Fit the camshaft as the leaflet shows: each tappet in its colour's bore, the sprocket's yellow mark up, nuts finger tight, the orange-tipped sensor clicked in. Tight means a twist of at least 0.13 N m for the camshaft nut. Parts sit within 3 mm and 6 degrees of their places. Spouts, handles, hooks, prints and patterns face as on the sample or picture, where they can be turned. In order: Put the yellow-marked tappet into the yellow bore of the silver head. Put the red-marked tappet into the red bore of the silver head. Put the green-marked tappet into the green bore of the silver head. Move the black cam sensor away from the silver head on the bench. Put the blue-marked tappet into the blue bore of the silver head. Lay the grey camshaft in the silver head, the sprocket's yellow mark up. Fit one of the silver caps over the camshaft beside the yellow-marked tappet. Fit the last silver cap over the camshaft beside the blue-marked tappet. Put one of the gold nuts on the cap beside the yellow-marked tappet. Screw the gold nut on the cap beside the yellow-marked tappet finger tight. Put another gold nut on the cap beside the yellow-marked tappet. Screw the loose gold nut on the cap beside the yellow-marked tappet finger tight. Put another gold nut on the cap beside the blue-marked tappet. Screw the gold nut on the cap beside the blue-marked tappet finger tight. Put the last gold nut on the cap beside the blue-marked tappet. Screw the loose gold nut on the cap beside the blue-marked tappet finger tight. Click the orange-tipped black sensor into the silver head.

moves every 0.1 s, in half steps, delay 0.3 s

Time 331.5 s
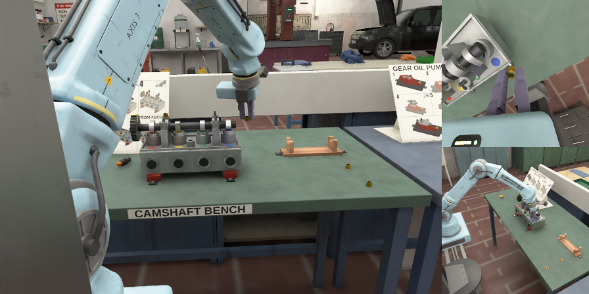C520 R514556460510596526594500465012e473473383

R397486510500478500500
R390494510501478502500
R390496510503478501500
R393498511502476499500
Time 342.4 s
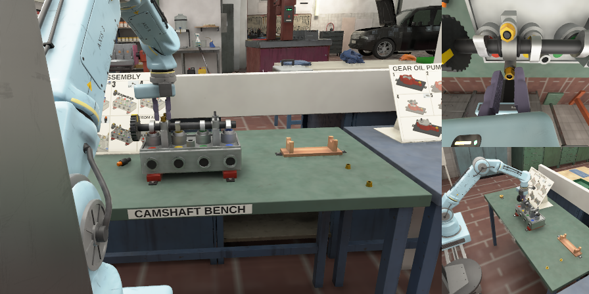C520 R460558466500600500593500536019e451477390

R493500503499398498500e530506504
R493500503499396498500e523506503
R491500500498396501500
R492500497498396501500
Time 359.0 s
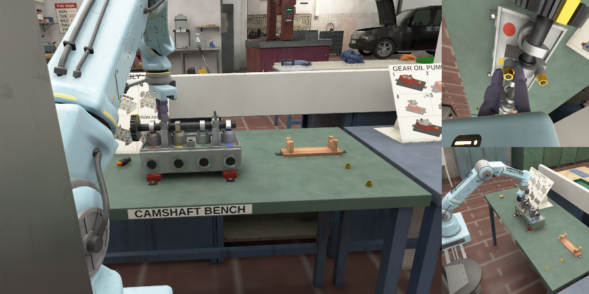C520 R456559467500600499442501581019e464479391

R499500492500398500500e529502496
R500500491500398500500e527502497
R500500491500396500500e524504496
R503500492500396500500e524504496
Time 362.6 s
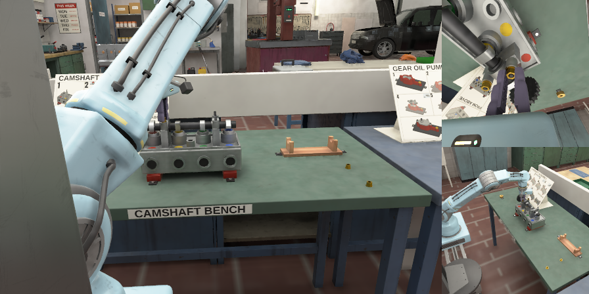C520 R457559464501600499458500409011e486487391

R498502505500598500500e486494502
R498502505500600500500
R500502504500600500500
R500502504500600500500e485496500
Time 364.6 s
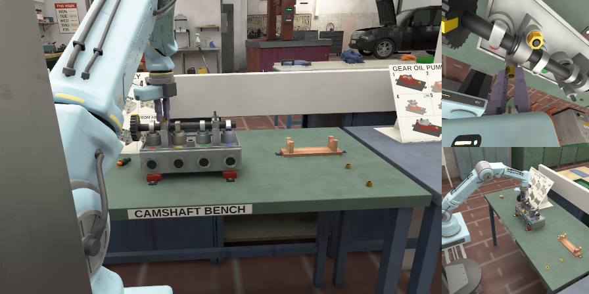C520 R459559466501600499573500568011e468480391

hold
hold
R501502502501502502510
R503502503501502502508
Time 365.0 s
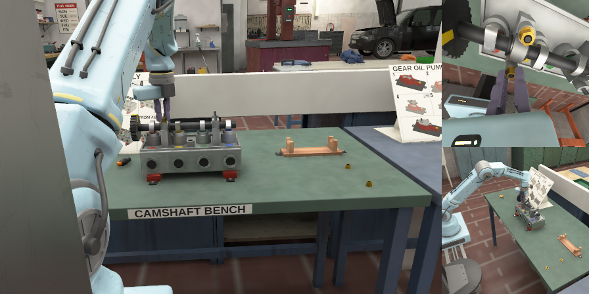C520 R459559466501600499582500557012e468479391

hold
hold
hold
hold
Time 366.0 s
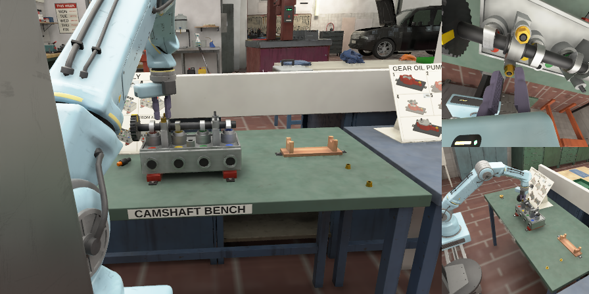C520 R460556467500600499583500556024e468479390

R583490499496426482500e534502493
R590496499492426482500e537504494
R588498500489424481500e532506494
R581498500486424480500
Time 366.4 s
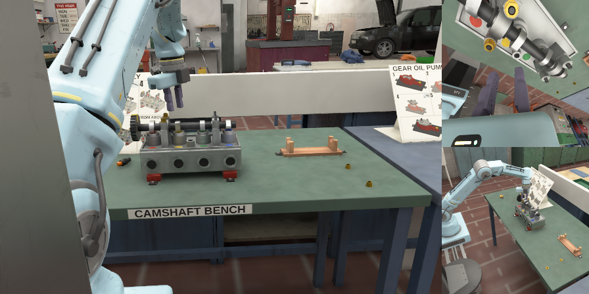C520 R471550467510599500552494585026e470477388

R581500500485424481500
R581506500482424480500
R581512498480426480500
R581522498477426479500
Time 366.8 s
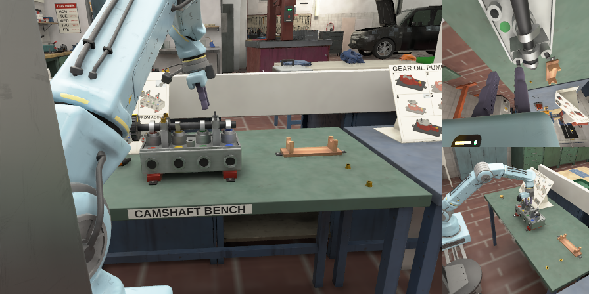C520 R490549467523597501497499600026e477478387

R581528500475428478500e534520502
R581534500473430479500
R583536499470430478500
R581538498468430477500
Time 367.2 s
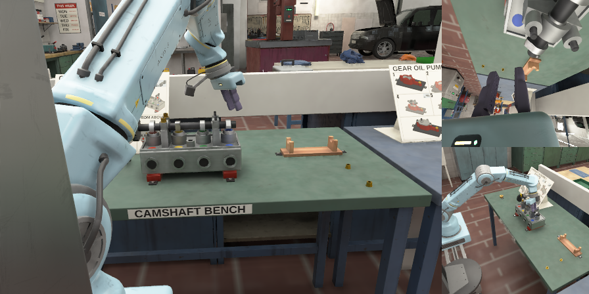C520 R508553466536593503445519581026e483480387

R579538499466430478500
R581536498464434479500
R581536500461436478500
R580538501459436477500
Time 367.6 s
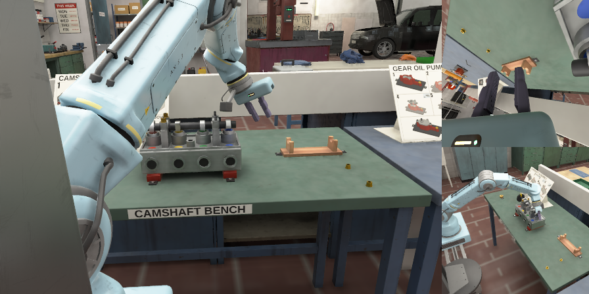C520 R526561466549587504417544535026e490486388

R579536499457438478500
R581534498456440476500e528540509
R581538500453440475500e529544511
R581538500450442477500e525548513
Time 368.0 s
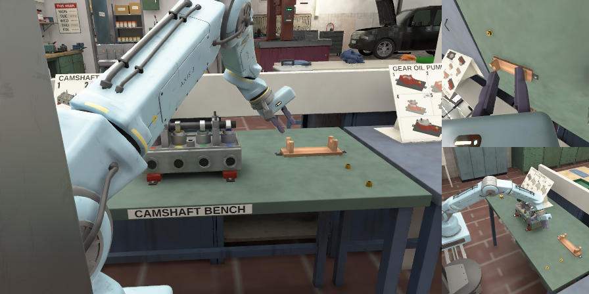C520 R543569466560580505422559478026e495493390

R581536498448444477500
R581536498447446476500
R579536499447448476500
R577536500445452477500
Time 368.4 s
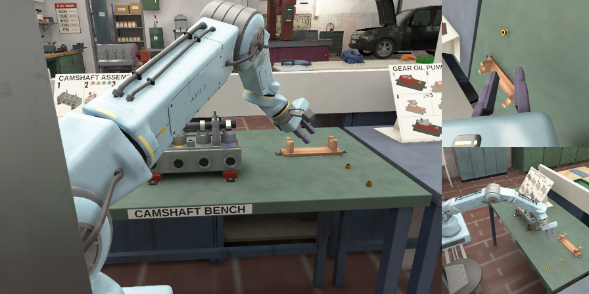C520 R561577466570571506454552428026e501502393

R576532498445456477500
R560526501456464480500
R542518501469476485500
R520508500483488492500
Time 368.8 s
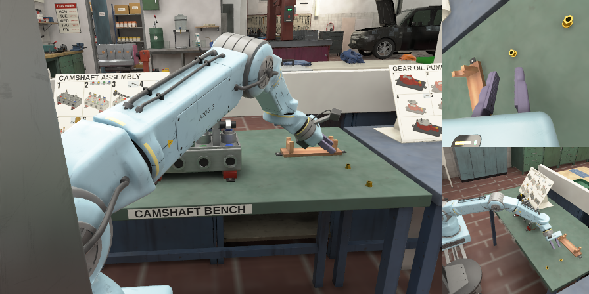C520 R579585465579561507494520402026e506515396

hold
R500500500
hold
hold
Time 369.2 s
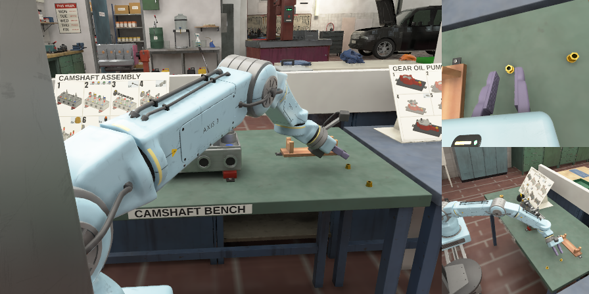C520 R586588465583556508510499400026e508524397

hold
R510514507
R520530511
R520534511
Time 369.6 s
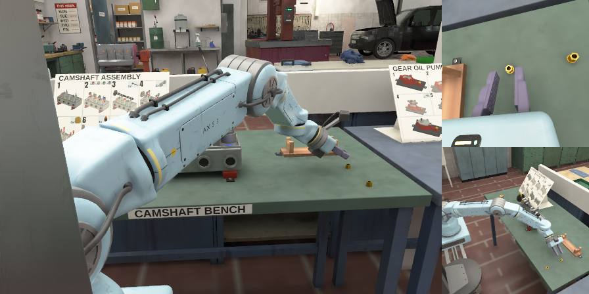C520 R586588465583556508510500400026e508524397

R515526509500502500500
R511522506
R509522505
R505512502
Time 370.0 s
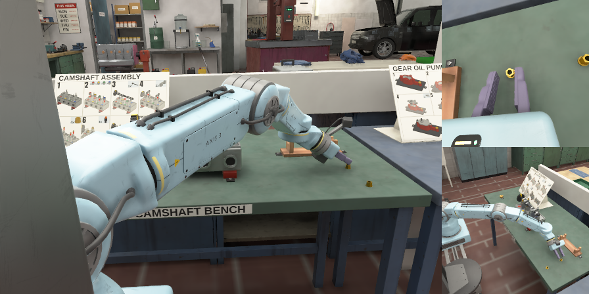C520 R590594467583556508510500400026e509533398

R501504502
hold
hold
R499500503500500500481
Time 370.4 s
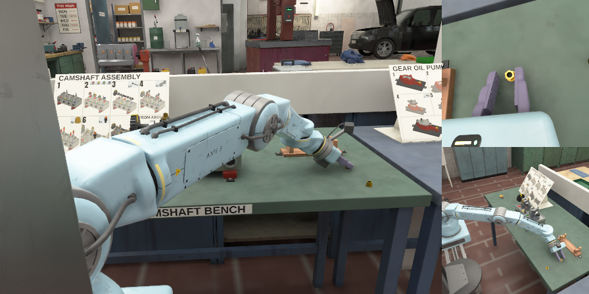C520 R591598468583556507509500400026e509541399

R500500504
hold
hold
R500498500
R498494501
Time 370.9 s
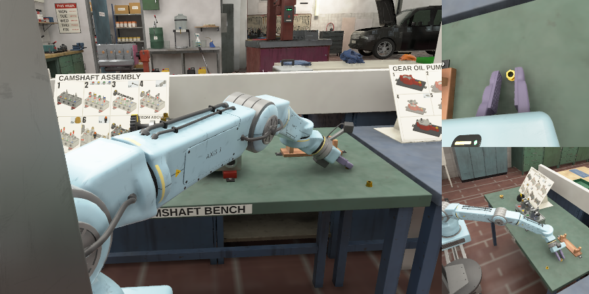C520 R591598468583556507509500400016e509542399

R494474501
R486452502501498502500
R462448504499492503500e497412488
R439454506498486505500e490396487
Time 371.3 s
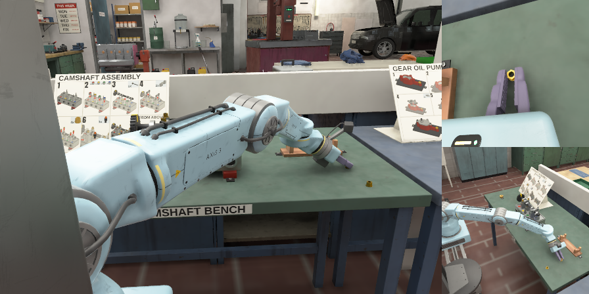C520 R591597469583556507509500400011e509542399

R423456509498482505500e477396488
R413454511500480504500
R408456511498480505500
R408454511497480503500
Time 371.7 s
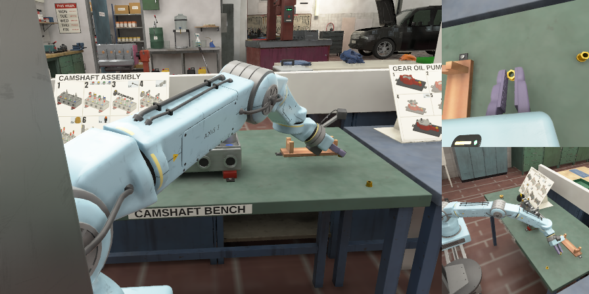C520 R583587470581558512515499401011e508524397

R406454512499480503500
R408454511499480503500e465434481
R408454511499480503500e469440479
R408454511501480502500e465442481
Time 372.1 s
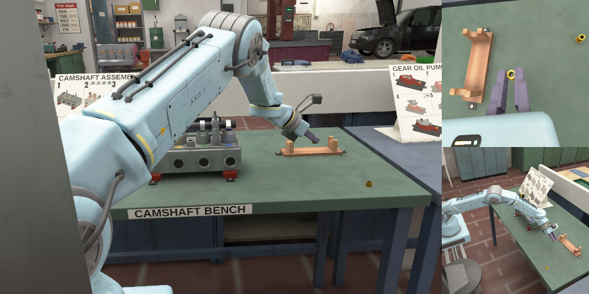C520 R564577472576560524530499405011e500504394

R406454512500480500500e461446482
R408456511500480500500e460452481
R408454511502480499500e460454481
R408452511502480499500e462458480
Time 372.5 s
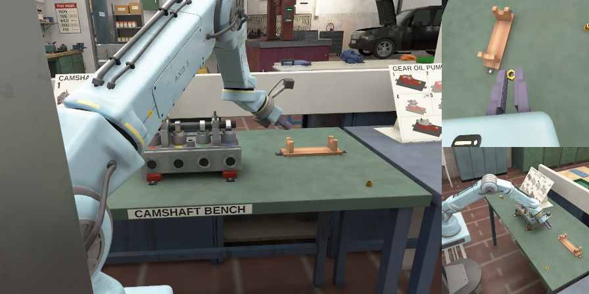C520 R543566474571561535545500411011e492489390

R406456512501480497500e460462481
R404460511503480497500e459468483
R404466511503480497500e461470487
R406474512502478495500e465476490
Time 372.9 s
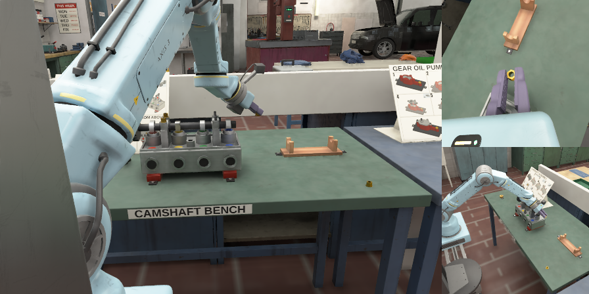C520 R523556477565560546558500418011e483479386

R422488511502482495500
R452508506503490497500
R477514504502494499500
hold
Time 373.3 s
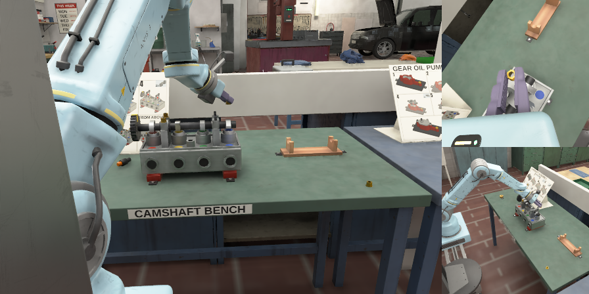C520 R502549480558557557570499429011e474473383

hold
hold
hold
R499506498
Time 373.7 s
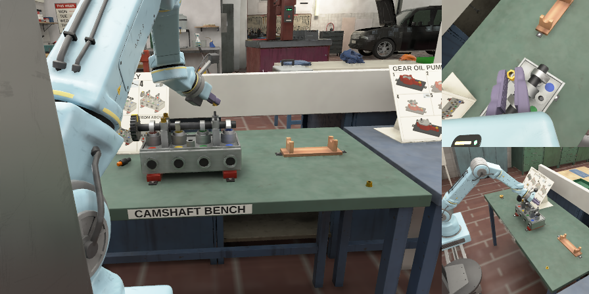C520 R495550480556556561574499433011e472473384

R499510498
R500512500499500503500
R500512500
R499512498
R499512498
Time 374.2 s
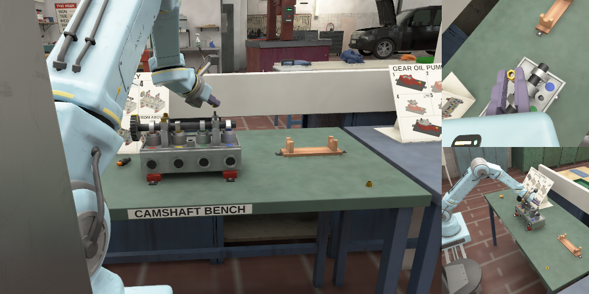C520 R495551480556556561574499433011e472473384

R500512500
R500512500
R500510500
R500510500
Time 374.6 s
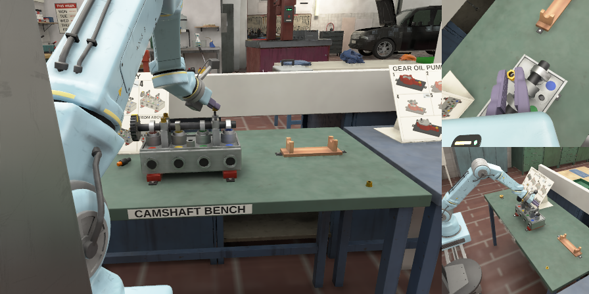C520 R495554480555557561574500433011e472474385

R500508500
hold
R500500500
hold
